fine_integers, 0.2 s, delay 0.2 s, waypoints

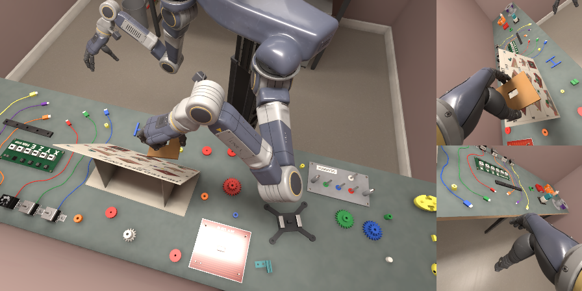R 327 -504 124, 0 0 -100, 99 -17 0, 96, tips 15 -12 123, 21 106 124, 4 106 125, -13 107 122, -28 104 102. L 412 131 344, 0 -1 -100, -65 76 -1, 80, tips 15 -1 125, 24 -97 127, 6 -95 125, -10 -43 56, -22 -42 51. Base. Camera 539 448 921, -34 -32 -88, -73 68 3
32685,-50402,12445,24036,20198,-42,9600,1494,-1203,12306,2111,10565,12424,395,10633,12532,-1254,10669,12162,-2815,10436,10222,41222,13081,34393,-10901,29438,-98,7987,1464,-147,12471,2377,-9720,12684,597,-9548,12539,-1004,-4262,5620,-2177,-4157,5087,0,0,0

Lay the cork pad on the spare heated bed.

32666,-50417,12437,24034,20195,-42,9600,1492,-1200,12307,2113,10562,12425,393,10631,12533,-1256,10666,12164,-2816,10434,10224,43081,24600,34315,-14934,27657,37,6548,1405,-1556,12530,2376,-9553,12785,598,-8352,12518,-1017,-4288,5611,-2139,-4155,5079,48,22,-4
